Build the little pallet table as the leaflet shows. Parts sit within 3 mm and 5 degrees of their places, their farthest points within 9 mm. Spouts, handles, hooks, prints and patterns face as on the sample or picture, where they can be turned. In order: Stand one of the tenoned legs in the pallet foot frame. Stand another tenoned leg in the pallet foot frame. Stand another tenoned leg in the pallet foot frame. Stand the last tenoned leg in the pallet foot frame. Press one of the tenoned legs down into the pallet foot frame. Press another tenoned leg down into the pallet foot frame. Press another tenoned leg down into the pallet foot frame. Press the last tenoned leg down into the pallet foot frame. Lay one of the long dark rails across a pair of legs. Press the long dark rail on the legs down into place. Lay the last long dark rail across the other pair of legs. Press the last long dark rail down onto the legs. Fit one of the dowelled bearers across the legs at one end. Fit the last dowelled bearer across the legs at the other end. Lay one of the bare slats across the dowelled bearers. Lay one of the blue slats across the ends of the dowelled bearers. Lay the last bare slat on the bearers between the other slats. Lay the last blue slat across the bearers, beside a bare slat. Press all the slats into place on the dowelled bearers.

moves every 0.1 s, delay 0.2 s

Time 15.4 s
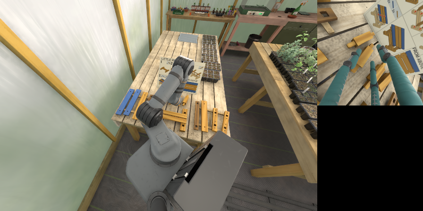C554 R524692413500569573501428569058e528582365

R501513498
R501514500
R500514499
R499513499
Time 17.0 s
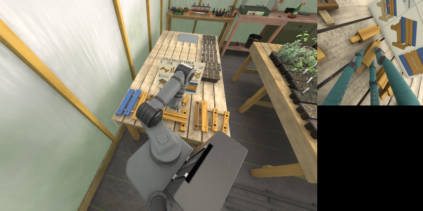C554 R524703412499569573502427569039e532594367

R500484499499500500500
R498477497497503503500
R497473496495506506500
R496476493493509509500e484462492
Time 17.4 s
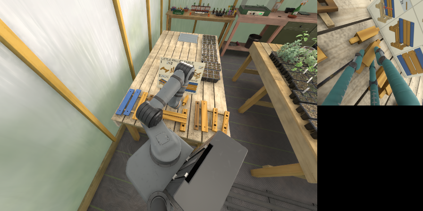C554 R524699412500570572502428570038e530587366

R495482490492510511500e483467486
R494485488492511511500e481471483
R493486486491512511500e481473484
R492487485490512512500e483473485
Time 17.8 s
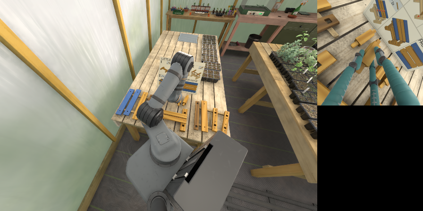C554 R522689408498577564522438575038e522572360

R492488484490512512500e486476486
R492489482491512511500e489479487
R490490481491512511500e491482489
R489490481491511512500e495484489
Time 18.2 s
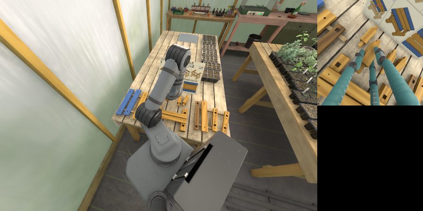C554 R519684402495585553545454577038e516562354

R489491481491511512500e498485491
R490493480491512512500e500487492
R489493480491512513500e503488493
R488494479491512513500e501491491
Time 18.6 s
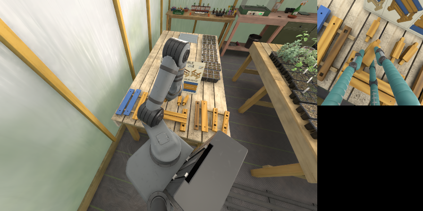C554 R514679393489590543564473572038e514555350

R488494479490512512500e499493491
R488495478490512512500e500494491
R488496478490512512500e501496492
R488496478491512513500e504498492
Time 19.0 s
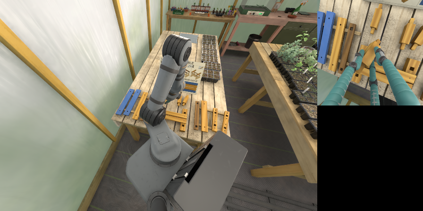C554 R510676384480592533579495561038e514551346

R487496478490512513500e505498494
R487497479490512512500e504500495
R488498479490511512500e505501495
R488499479490511512500e510503498
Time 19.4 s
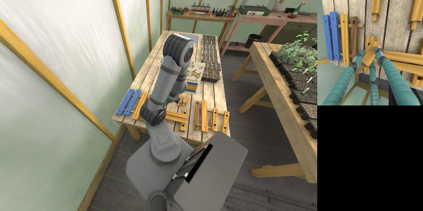C554 R504674375469591525587517545038e515551342

R488499479490512512500e510503497
R489500480491512512500e513505497
R489501481491511512500e513507497
R489502482490511511500e513508499
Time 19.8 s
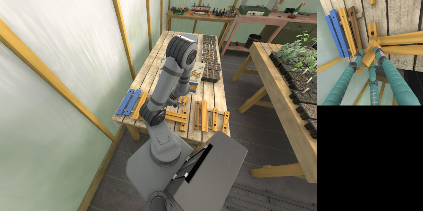C554 R499674366457588520589538526038e519552340

R490503483490511511500e515510499
R491504485491512512500e517513497
R492505486491511512500e517517497
R494507489491511511500e518519500
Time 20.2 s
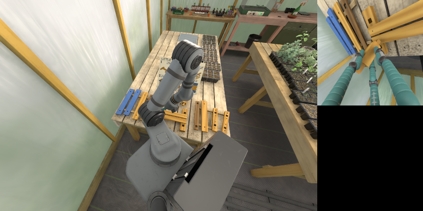C554 R494675358445582517583555504038e526558339

R496508493491510509500e518517501
R497507496494507507500
R499505498496504504500
R500502499498502502500
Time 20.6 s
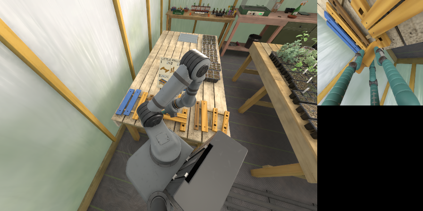C554 R492677355435574516572567484038e534564339

hold
hold
Re496501496
hold
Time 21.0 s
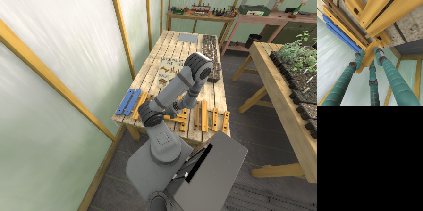C554 R492678354433573516570569480038e536565340

hold
hold
hold
R499503501500501500500
R498506502
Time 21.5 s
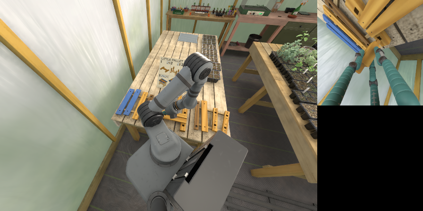C554 R492678354433573516570569480038e535566339

R498507501
R500506501
R500506500
R500506500
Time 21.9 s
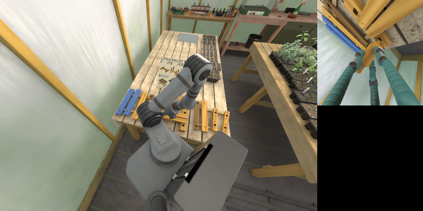C554 R491681355433572517570569480038e536568340

R500505500
R500504500
Re493504494
R500503500500500500500
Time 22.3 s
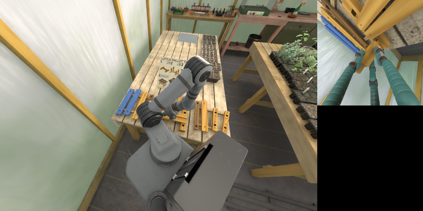C554 R491683355433572517569569480038e537570341

hold
R499503500500500499500e494501496
hold
hold
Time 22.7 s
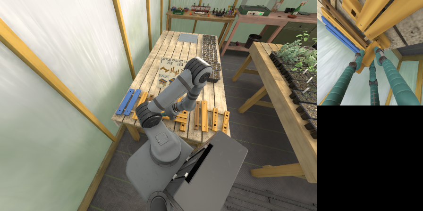C554 R491683355433572518569570480038e536571339

hold
hold
R500502500500500499519
hold
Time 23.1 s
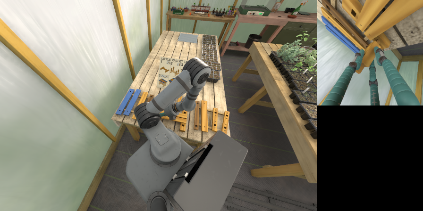C554 R491683355433572518569569480038e535571339

R499500500
hold
hold
hold
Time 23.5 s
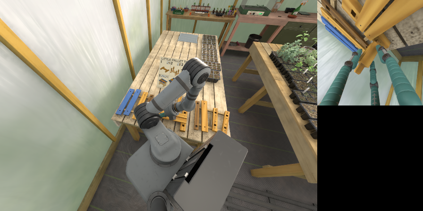C554 R491683355434573518570569480057e535570339

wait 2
R500493500
R500483500
R502469502501502499500e476473485
R504458504502505497497e459464474
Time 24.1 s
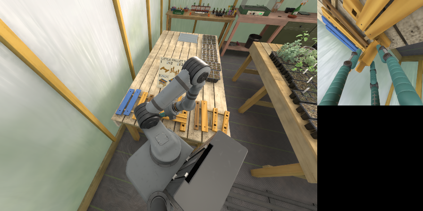C554 R491680355434573518570569480057e533567338

R510453508503509494500e450461468
R518454515504512492500e449466468
R529463524505514491500
R537474531505514491500
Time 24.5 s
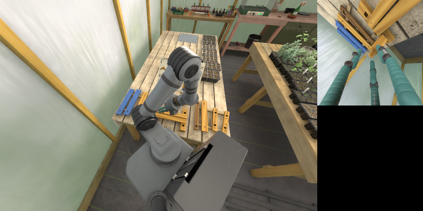C554 R495663358442577527572564475054e518555329

R544486535506514491500
R546495536506514491500
R545503535506514491500
R544509535505513491500
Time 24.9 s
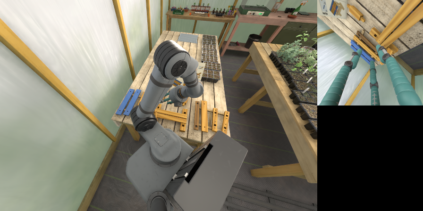C554 R514654372463581544575555463054e507548323

R544514535505513491500
R545517535505514491500
R543520533506513491500
R542523532506513490500
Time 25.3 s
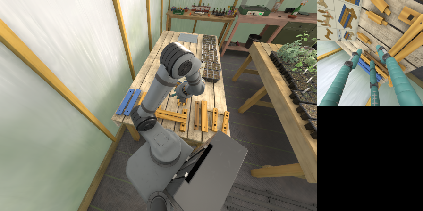C554 R530658385480582554573549453054e511551327

R541526531505514490500
R539528529505514490500
R538532528505514489500
R536535525505514489500
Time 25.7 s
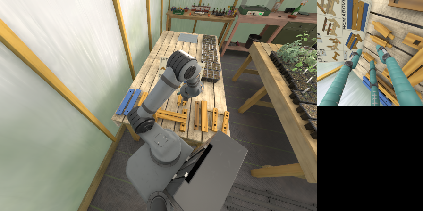C554 R550670400503578562569543442054e519564335

R530537521505515489500
R523537516505514490500
R513530508504511492500
R506520502502508494500
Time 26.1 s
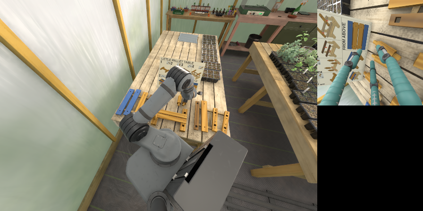C554 R563686410526572565562538432054e517585339

R502510500
R501504499500502498500
hold
hold
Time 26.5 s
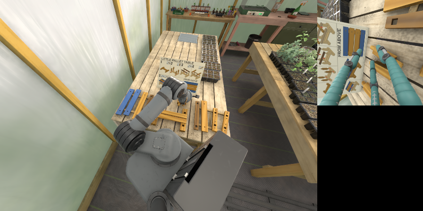C554 R565691410535569564559537428054e514593337

hold
hold
R500501500
hold
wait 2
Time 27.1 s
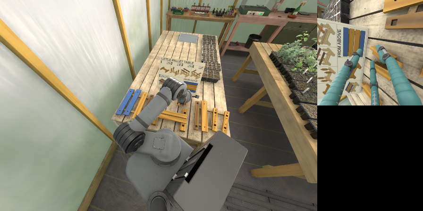C554 R565691410535569564559536428054e514593337

R499505500
R499511500500499501500
R500515500
R501515500
R499515500
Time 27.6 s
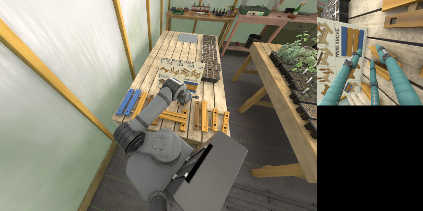C554 R565694410534569564559537428054e515596338

R499513500e500512500
R500512500e500513499
R500510500500500500475
R500506500
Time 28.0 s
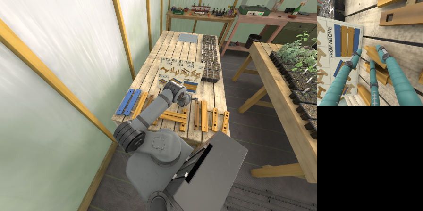C554 R564701410534569564560537429054e515602338

R499504500
hold
hold
hold
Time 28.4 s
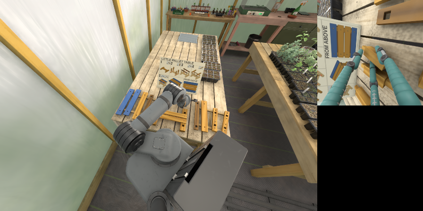C554 R564703410534569564560537429040e515604339

hold
hold
R500492500
R500484500499499500500
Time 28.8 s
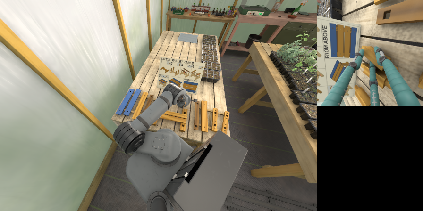C554 R564703410534569564560537429038e515604339

R499475498496497498500
R499469496492494497500
R497471493489491496500
R497477491487489495500
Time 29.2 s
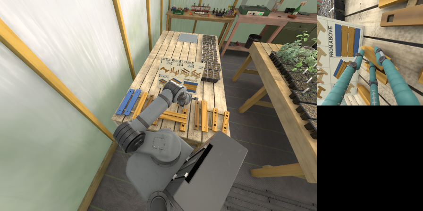C554 R564697410534570563561534429038e515598338

R496481488487488494500
R495482485486488494500
R494484482486488494500
R494487480486488494500
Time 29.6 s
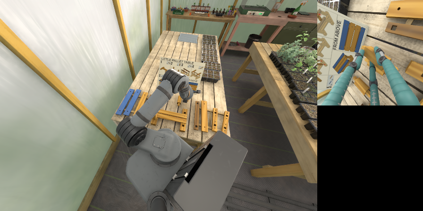C554 R563685405530579553575515436038e514578340

R493489478486488495500
R493490477486488495500
R492492476486488494500
R492494475486488494500
